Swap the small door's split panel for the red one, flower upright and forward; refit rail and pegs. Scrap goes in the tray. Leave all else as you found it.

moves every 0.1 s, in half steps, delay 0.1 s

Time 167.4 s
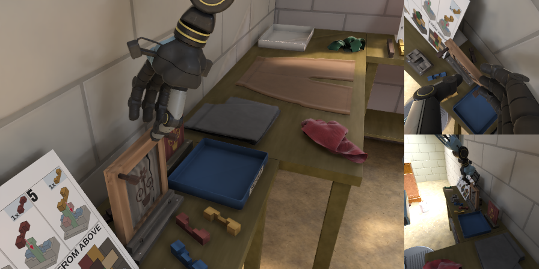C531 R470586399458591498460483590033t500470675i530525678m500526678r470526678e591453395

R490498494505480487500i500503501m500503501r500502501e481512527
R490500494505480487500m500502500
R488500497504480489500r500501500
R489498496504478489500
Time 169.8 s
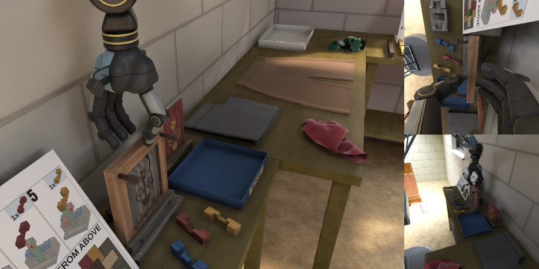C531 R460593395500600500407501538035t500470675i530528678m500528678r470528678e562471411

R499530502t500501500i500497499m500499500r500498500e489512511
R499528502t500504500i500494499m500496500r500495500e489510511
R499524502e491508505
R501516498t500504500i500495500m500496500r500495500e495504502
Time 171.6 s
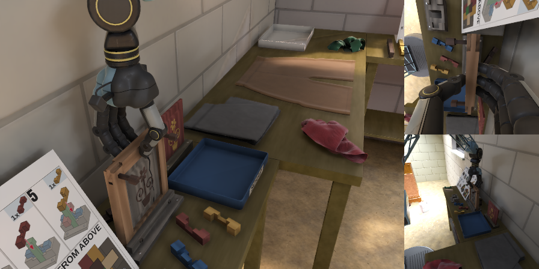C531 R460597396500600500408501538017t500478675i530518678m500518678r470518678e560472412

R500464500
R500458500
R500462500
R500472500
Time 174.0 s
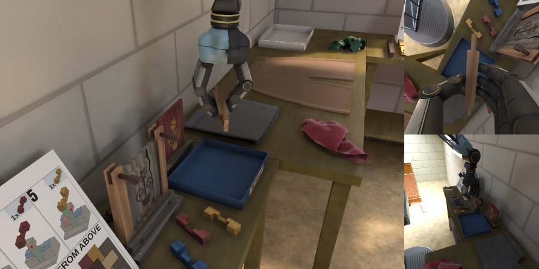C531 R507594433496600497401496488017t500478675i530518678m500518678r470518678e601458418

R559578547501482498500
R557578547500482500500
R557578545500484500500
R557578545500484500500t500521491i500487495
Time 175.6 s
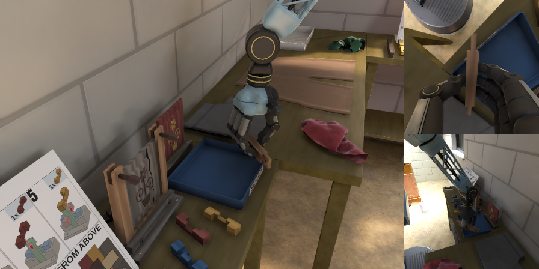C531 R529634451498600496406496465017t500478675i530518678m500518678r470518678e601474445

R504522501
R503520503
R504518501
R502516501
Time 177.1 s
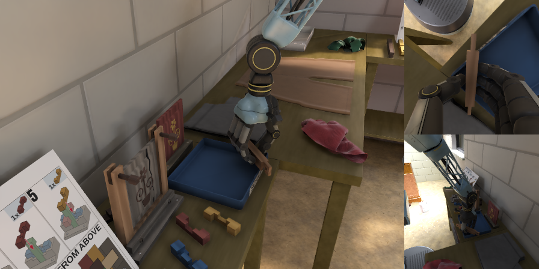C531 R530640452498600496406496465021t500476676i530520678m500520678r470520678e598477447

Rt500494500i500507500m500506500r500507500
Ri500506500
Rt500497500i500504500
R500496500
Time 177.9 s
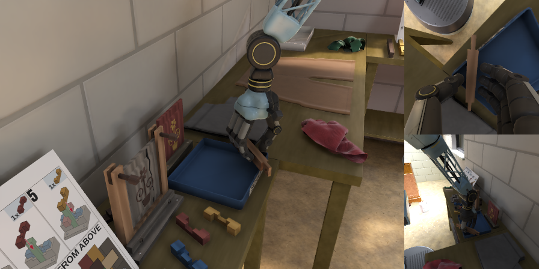C531 R530634452498600496406496466032t500471676i530526678m500526678r470527678e602473443

R471426482494508500500e529478477
R454424470490514498500
R441424463487518499500
R438424460485518500500
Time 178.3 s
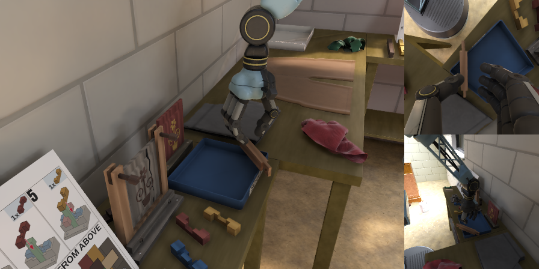C531 R524620448498600492404496472032t500471676i530526678m500526678r470527678e606469439

R438426460485518500500
R438426462486518498500
R437426459486520498500e490496492
R437426459485520500500
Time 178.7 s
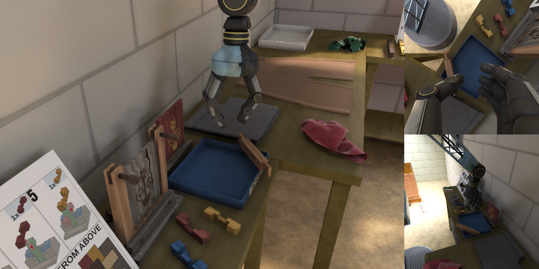C531 R511604439497598483401494485032t500471676i530526678m500526678r470527678e604466435

R436434457485520500500
R430446448485520500500
R425462440483522500500
R425474435483522500500
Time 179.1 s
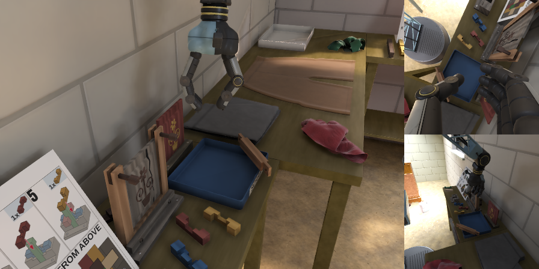C531 R495588427493596472400494504032t500471676i530526678m500526678r470527678e598466433

R426488431485522500500
R426498427485522500500e454522512
R425500429485522500500
R426502431483522500500
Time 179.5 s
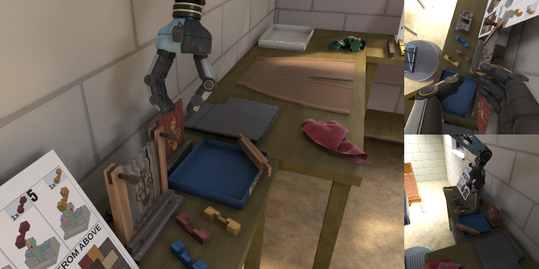C531 R478586412488592463402496521032t500471676i530526678m500526678r470527678e588470434

R428504428485520500500
R431510431487520501500
R446530446488516502500
R464548462493510501500
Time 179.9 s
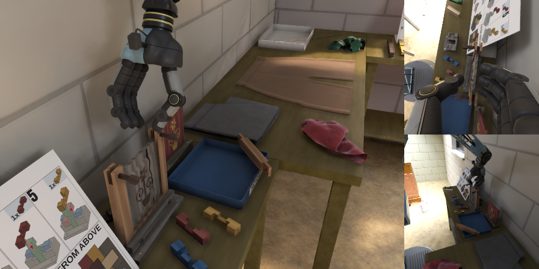C531 R463587397483588455406500535032t500471676i530526678m500526678r470527678e576475434

R480552479
R492540488
R500522494
hold
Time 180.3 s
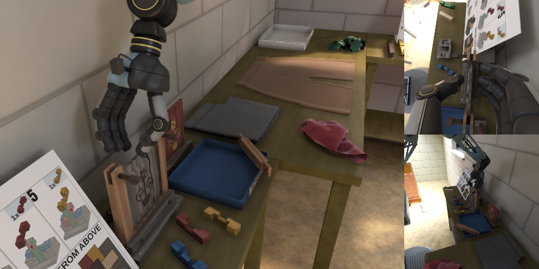C531 R459596392482587454407501538032t500471676i530526678m500526678r470527678e571479436

hold
hold
R501512503
R501526503
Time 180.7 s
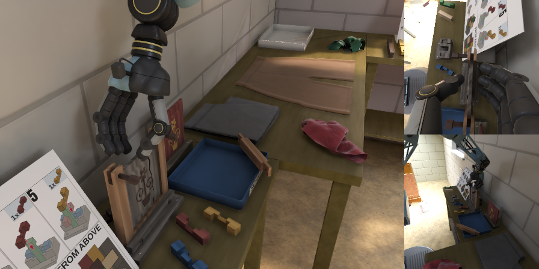C531 R459597392481587454407500538032t500471676i530526678m500526678r470527678e571479436

R500532500
R500532500e491518516
R500532500
R500532500t500501500i500498500m500498500r500498500
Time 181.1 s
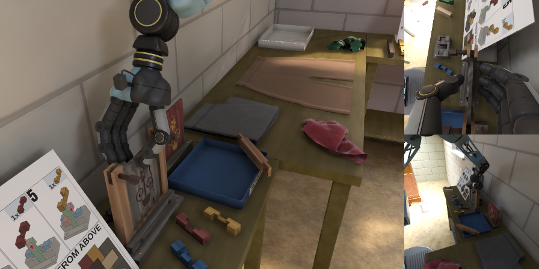C531 R459603392481587454407500538032t500471676i530526678m500526678r470527678e569482438

R501530498t500504500i500494500m500495500r500495500
R503526499
R502514501t500504500i500494500m500495500r500495500
R500504500t500504500i500494500m500495500r500495500
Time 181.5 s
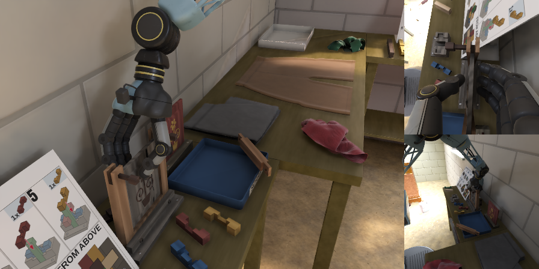C531 R459610393481587454407500538025t500474676i530522678m500522678r470523678e567486440

Rt500504500i500494500m500495500r500495500
Rt500504500i500494500m500495500r500495500
Rt500504500i500494500m500495500r500495500
Rt500504500i500494500m500495500r500495500
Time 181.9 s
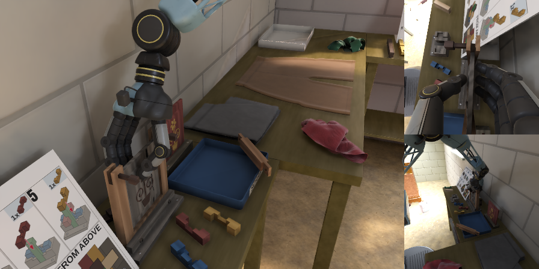C531 R459610393481587454407500538015t500479676i530515678m500517678r470517678e567486440

Rt500504501i500494500m500495500r500495500
Rt500499500i500499499m500495500r500495500
Rm500495500r500495500
Rt500503499i500497499m500499499r500499499
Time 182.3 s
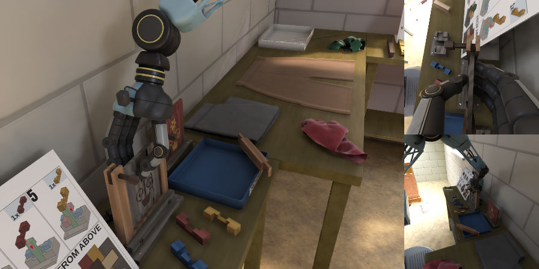C531 R459610393481587454408500538010t500480676i530512679m500512679r470512679e567486440

R500498500t500512496i500492498m500496498r500496498
R500486500t500521492i500488496m500492496r500492496
R500468500t500525489i500485494m500488495r500488495
R500444500
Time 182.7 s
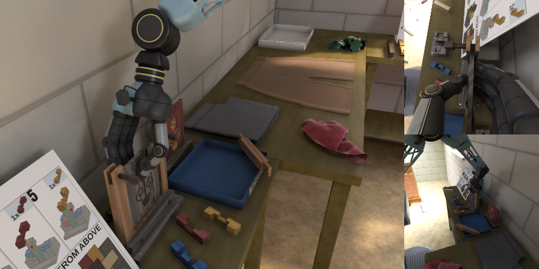C531 R459609393481587454407500538007t500481676i530511679m500512678r470512678e567485440

R500424500m500488495
R500414500
R500406500499500502500
R500406500
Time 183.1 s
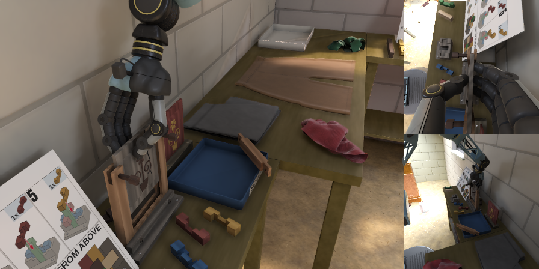C531 R459594393481587454408500538005t500483675i530511679m500511678r470511678e573478435

R500406500e530470480
R500408500e526474483
R502406501e526474478
R501408503e527476476
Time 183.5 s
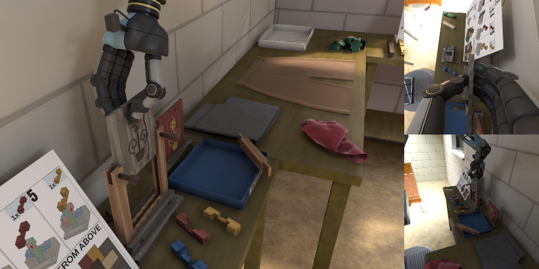C531 R459574393481587454408500538005t500483675i530511679m500511678r470511678e580471430

R507414509
R528440537502500505500t500521490i500485493r500488495
R551468566503500510500
R568490583504500510500
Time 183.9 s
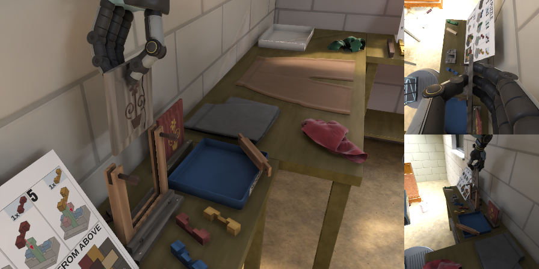C531 R463557398478587455408497539005t500483675i530509678m500511678r470512678e592463425

R568502588504500510500e575482502
R567508585504500510500e571486505
R569508586504502510500e568488502
R570512584506502511500e566490501
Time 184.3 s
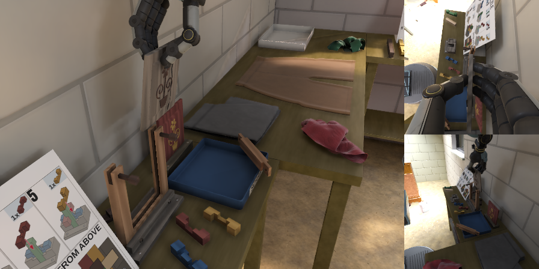C531 R476557414471586458409489539004t500483675i530509678m500511678r470512678e604460425

R567522581506500511500
R558546569506502513500
R549572554507502514500
R535592531507502514500
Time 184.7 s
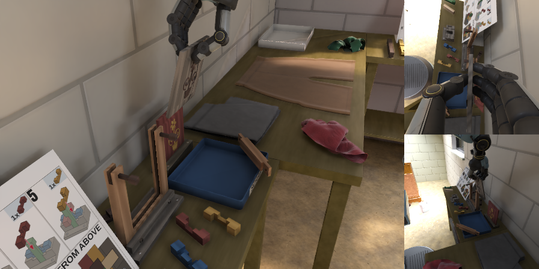C531 R490563432463584462411478539004t500483675i530509678m500511678r470512678e618459426

R523602513506502511500
R514608503506502511500
R511608500507502514500
R512604498507502514500
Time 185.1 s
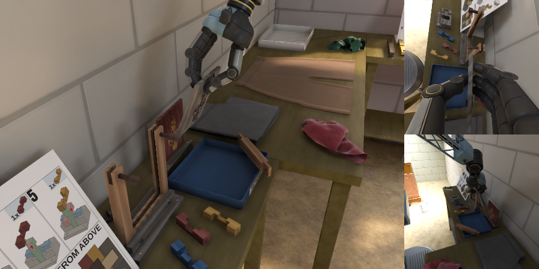C531 R495584436454582466414468539004t500483675i530509678m500511678r470512678e622465437

R512596498506502511500
R508574497506502507500
R505548498504500506500
R503522499
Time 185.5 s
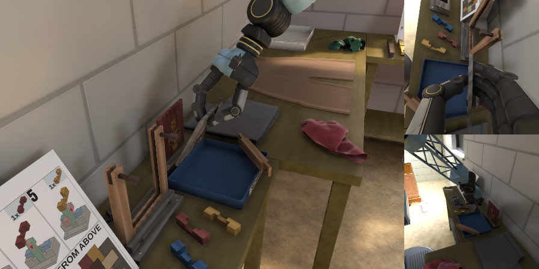C531 R497605436447579470417459539004t500483675i530509678m500511678r470512678e623475450

R502506501
hold
hold
R497516501503504499500
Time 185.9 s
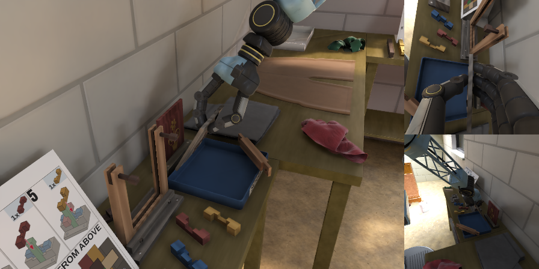C531 R498608436446578470418457538004t500483675i530509678m500511678r470512678e623477453

R494532500504508500500
R493538497504506500500
R496538499503504499500t500516493i500490495m500491496r500490495
R498532499503502499500t500505498i500496499m500497499r500497499
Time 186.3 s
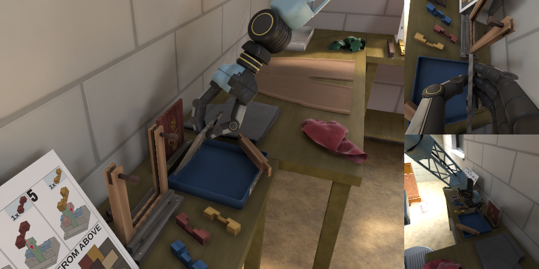C531 R496613436445579474419457540004t500483675i530509678m500511678r470512678e619479454

R501526498t500499500i500501500m500501500r500501500
R510520496507502505500
R520516493511502509500i500501500m500501500r500501500
R526514489515502510500t500500499i500501500m500501500r500501500
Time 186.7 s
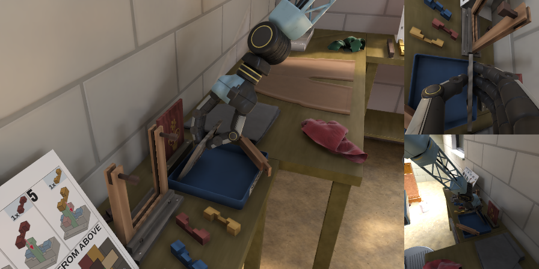C531 R497620435443579477421454540008t500481676i530511678m500512678r470513679e617482457

R525516486515502510500
R523520486515504506500t500496500i500505500m500505500r500505500
R522522487516508502500t500490500i500512500m500510500r500509500
R520522487515510500500t500485500i500515500m500513500r500512500
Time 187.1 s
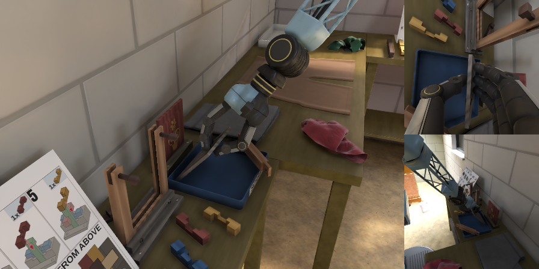C531 R503624433438577488425445536012t500479675i530513678m500514678r470516679e617480455

R520522487516510498500t500494500i500504500m500503500r500502500
R520522489517512496500t500495500i500502500m500502500r500501500
R516522487517512496500t500495500i500502500m500503500r500503500
R513524488515510491500t500492500i500508500m500508500r500508500
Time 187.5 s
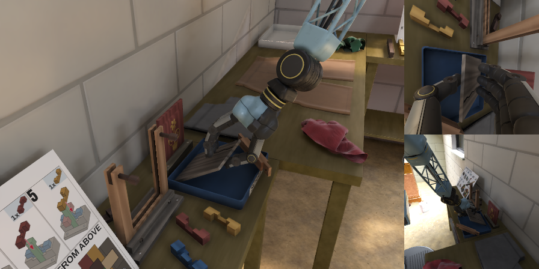C531 R506628431438578500427442535029t500469676i530522678m500522678r470522679e609477450

R512528492512510487500t500488500i500511500m500511500r500511500
R508528490512510487500t500489499
R507528492510510485500t500494499i500504500m500504500r500504500
R506528496506508481500t500494499i500504500m500504500r500504500e431488446
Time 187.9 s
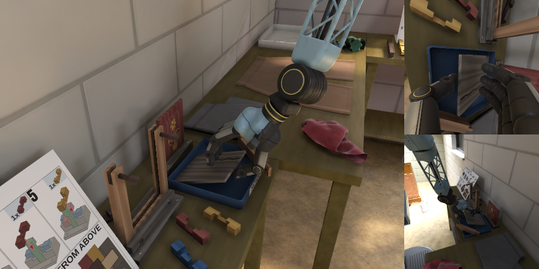C531 R509635429444582512426443535050t500458676i530531678m500531678r470531679e594474442

R501526496503506477500t500497500m500503500e437488447
R501522498500506478500t500499500
R499518497497504480500t500502500
R498516499497502480500t500506501
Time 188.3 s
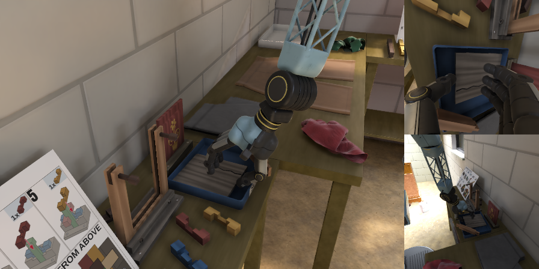C531 R510641428457589516420454538058t500453675i530535678m500535678r470535679e580472432

R500514500497502481500t500506501
R501510498497502486500t500505501
R503504499496500488500t500503501
R503502499496500490500t500501500
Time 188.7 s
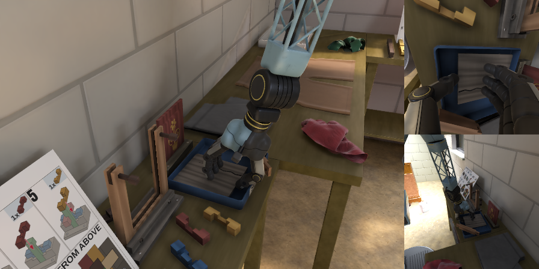C531 R510644428469594514415466540052t500460676i530535678m500535678r470535679e570469420

R501502498497500492500
R503504499497500490500
R503500499496500490500t500501500
R499498497496500490500
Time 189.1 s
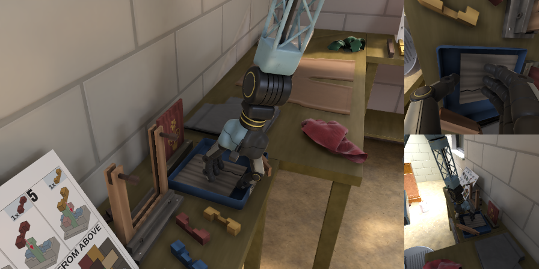C531 R511644428475596511413473541051t500461676i530535678m500535678r470535679e564468409

R500500500496502490500t500501500
R503502499496500490500
R501500498496500490500
R502500501496500490500
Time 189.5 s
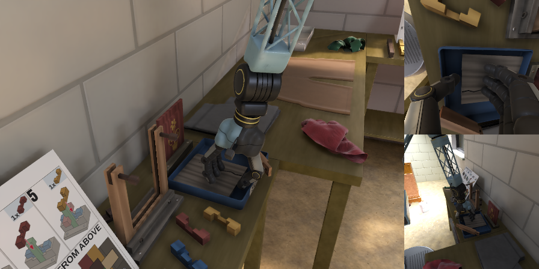C531 R512644427484598507411482542050t500462676i530535678m500535678r470535679e554469393

R503502499496500488500
R503502499496500488500
R503502499497500490500
R502500501498500495500
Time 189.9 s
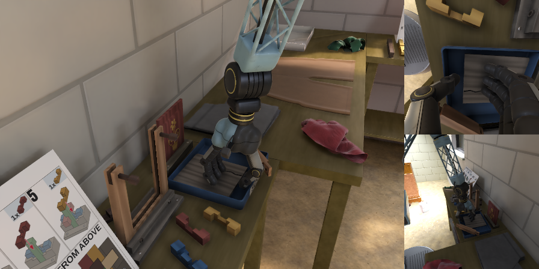C531 R512644427491600503410490543050t500462676i530535678m500535678r470535679e550471386

R500500500499500497500
hold
hold
R500480500
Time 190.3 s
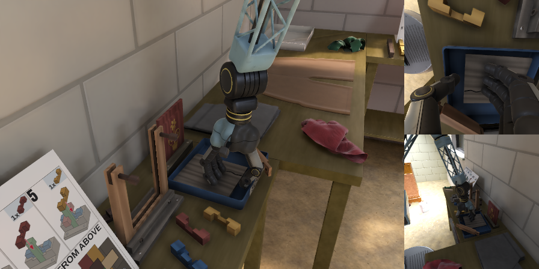C531 R512644427494600503410493543050t500462676i530535678m500535678r470535679e548472384

R499458502t500502500i500497500m500498500r500497500
R496438505t500506500i500494500m500494500r500494500
R487430512t500509500m500491500
R470424527499498497500t500505500i500494500m500494500r500494500
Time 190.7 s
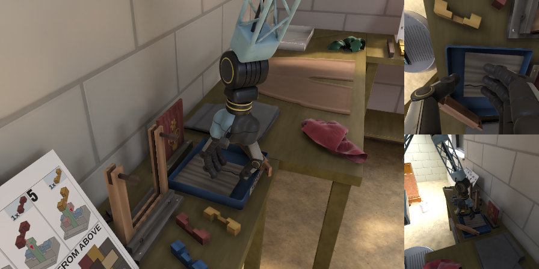C531 R512636427493600503410493543047t500464676i530533678m500534678r470533679e553468379

R454424540498496495500t500505500i500494500m500494500r500494500
R446424547t500502499i500498499m500498499r500497499
R443424550500498496500t500510497i500495498m500495498r500494498
R440426551498496495500t500503500i500498500m500498500r500498500
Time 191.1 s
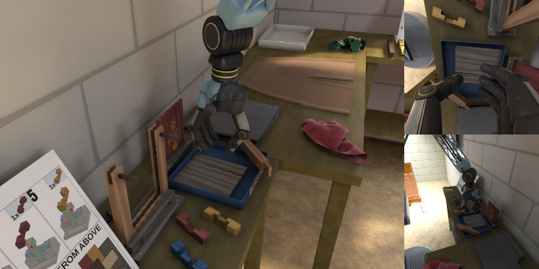C531 R502618436496600501409496541032t500470676i530526678m500526678r470526678e557465375

R436432552498496495500t500504499i500497500m500498500r500497500
R428444555t500510497i500494499m500495499r500494499
R420458554499498497500t500500501i500499500m500500501r500499500
R415478550t500498502i500502501r500502501e444544521
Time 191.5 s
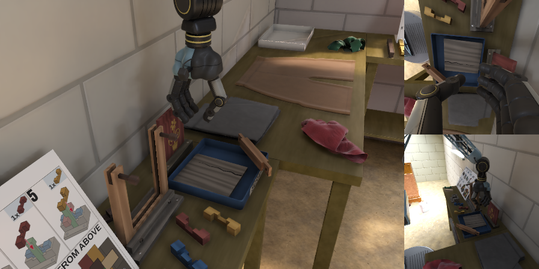C531 R490605446499600500408499539024t500476674i530523677m500523677r470522678e553467377

R417496544500498500500m500503501r500504501
R435504532
R457506521t500498500i500501500
R478502511
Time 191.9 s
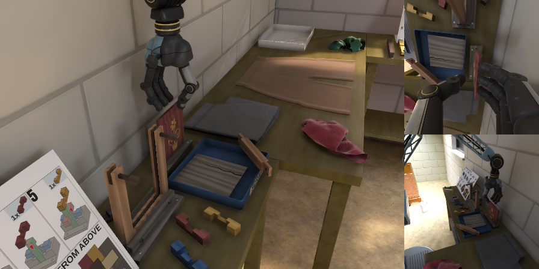C531 R472602456500600500408501538027t500474676i530524678m500524678r470524678e541478383

hold
hold
hold
R498516499500500500500t500502500i500498500m500498500r500498500
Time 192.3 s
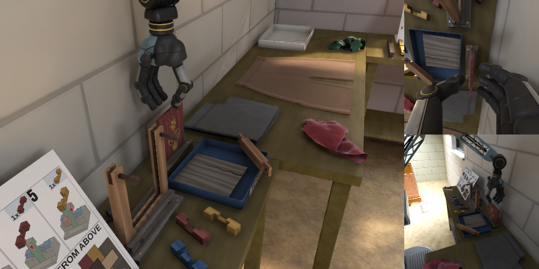C531 R470602457500600500408500538028t500473676i530525678m500524678r470524678e540478383

R497528501499502497500t500504499r500498499
R497534503t500501500m500499500r500498500
R499532502500500500500t500503499i500498499m500498499r500498499
R502528501t500510497i500495499m500495499r500494499
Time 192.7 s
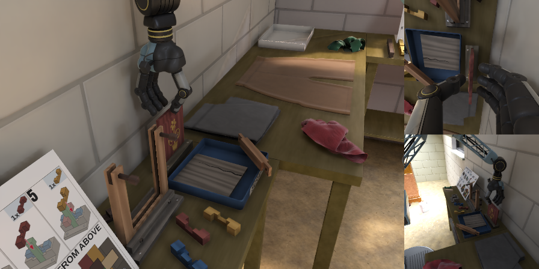C531 R470608457501600499408501539024t500475675i530523678m500523678r470523678e537482385

R502524501t500502500i500497500m500497500r500498500
R500514500t500503501i500496501m500496501r500496501
R500504500t500501502i500496501m500497501r500497501
Rt500503501i500495500m500496500r500496500
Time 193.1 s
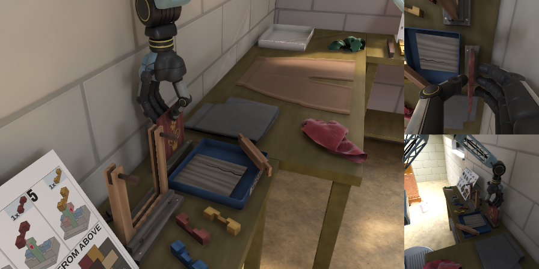C531 R470612457501600499408501539017t500479675i530519678m500519678r470519678e536483385

R500500500t500504501i500494500m500494500r500495500
Rt500505500i500494500m500495500r500495500
Rt500505500i500495500m500495500r500495500
Rt500506500i500494500m500494500r500495500
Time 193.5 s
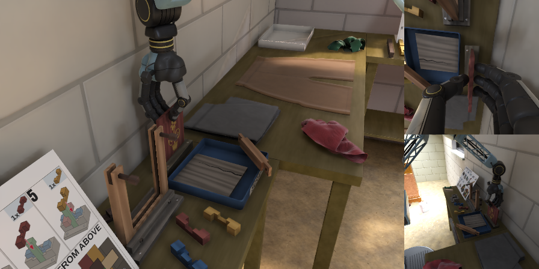C531 R470613457501600499408501539008t500483676i530514678m500514678r470514678e536483385

Rt500501500i500499500m500498500r500499500
Rt500510496i500494498m500495498r500495498
Rt500519490i500490495m500491495r500491495
R500498500t500525487i500487494m500488494r500487494
R500484500i500487494r500488495
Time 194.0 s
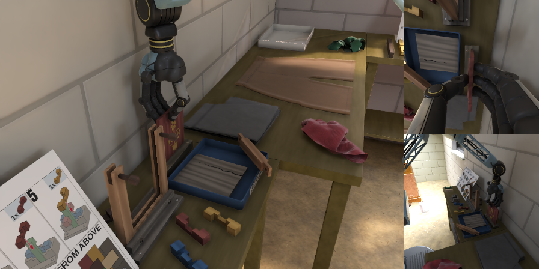C531 R470613457501600499408501539004t500485676i530511679m500512678r470512678e536483385

R500464500i500487494m500488495
R500444500r500488495e516482487
R502430501e521478485
R500420500e526476489
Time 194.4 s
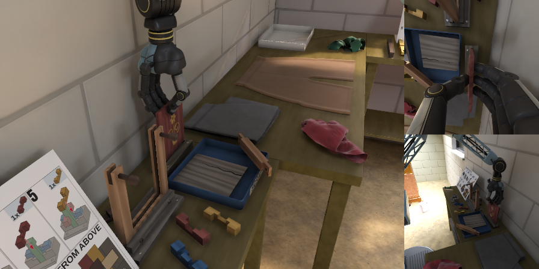C531 R470606457500600499408500539003t500486676i530511678m500511678r470512678e539480384

R500420500e525476491
R500436500
R501460498
R500482500
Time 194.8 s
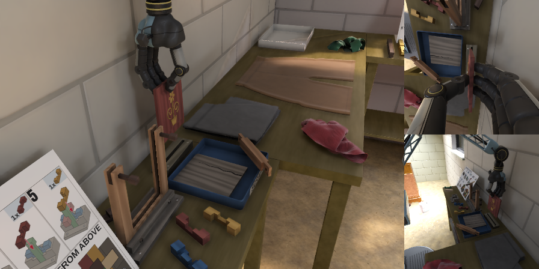C531 R470590457500600499408500539003t500486676i530511678m500511678r470512678e544475382

hold
R500498500
hold
R503494499
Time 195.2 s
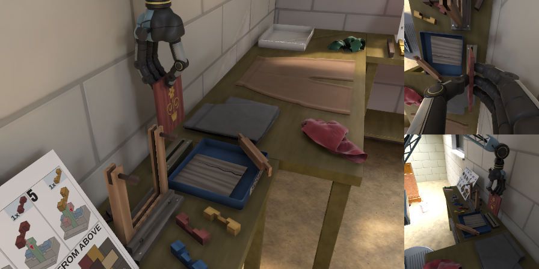C531 R470588457501600499408501539003t500486676i530511678m500511678r470512678e545475382

R503480493
R506458485502500501500
R510432476501500503500
R515412467501502503500
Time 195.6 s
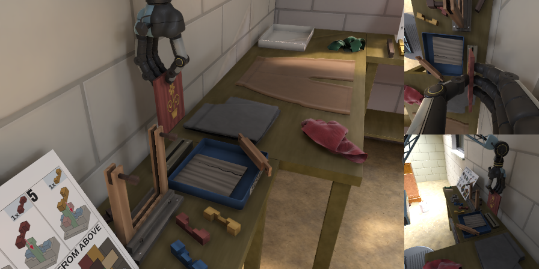C531 R471581455500600500408500539003t500486676i530511678m500511678r470512678e550470379

R517402464503502503500
R514402456
R507414440501500503500e553468465
R497428428
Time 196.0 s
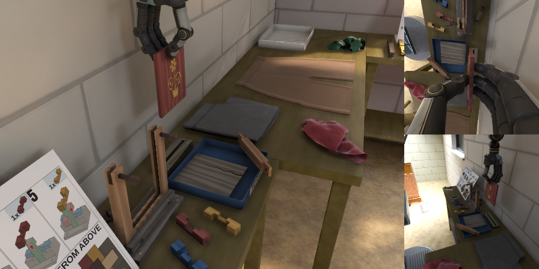C531 R473563448497600502408497540003t500486676i530511678m500511678r470512678e560463375

R485454408
R475478401
R470496397
R469500395500500500500
